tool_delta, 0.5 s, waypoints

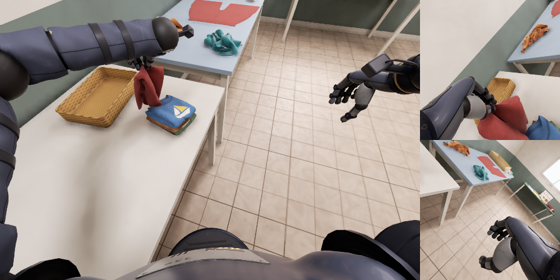R 344 315 323, 0 100 0, 4 0 100, 51, tips 15 14 124, 21 79 125, 4 79 125, -12 80 121, -28 82 109. L -227 332 552, -31 93 18, 64 34 -69, 0, tips 13 -40 125, 22 -52 126, 4 -54 127, -13 -47 122, -28 -49 109. Base. Head -5 55. Camera 557, 0 82 57, 100 0 0

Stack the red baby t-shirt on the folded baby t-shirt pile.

R500500500500500500501i500500500m500500500r500500500l500500500 L511546496504499499500t504478491i498513495m500509496r500500500l500500500 B500500500 E500500
